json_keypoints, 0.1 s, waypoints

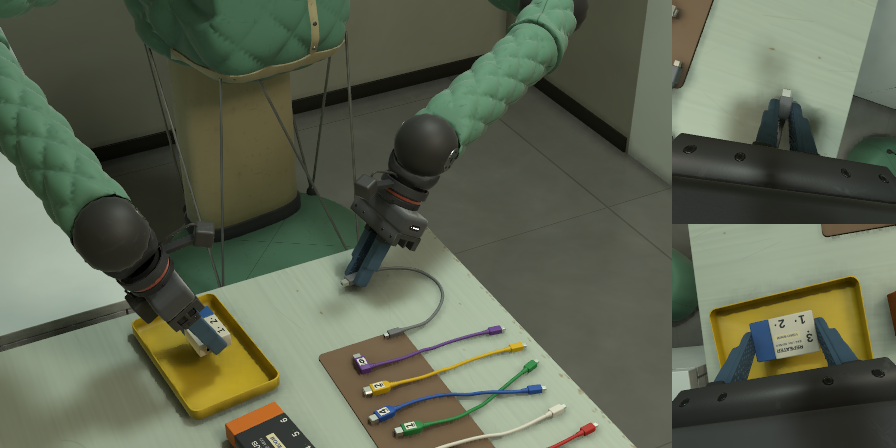R 885 -545 55, 1 47 -88, 100 -2 0, 70. L 861 -291 20, -1 -54 -84, -100 3 0, 13. Camera 1950 -964 977, -71 42 -56, 53 85 -3
{"right": {"points": [883.8, -601.1, 160.8, 840.1, -543.5, 55.0, 929.6, -545.6, 54.8]}, "left": {"points": [862.9, -225.4, 120.4, 844.6, -290.2, 19.7, 877.8, -291.2, 19.8]}}

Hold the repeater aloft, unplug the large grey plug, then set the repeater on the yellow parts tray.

{"right": {"points": [884.2, -605.2, 159.4, 849.5, -548.1, 53.5, 921.1, -549.8, 53.4]}, "left": {"points": [862.6, -225.0, 118.6, 850.8, -289.9, 17.9, 870.8, -290.5, 17.9]}}
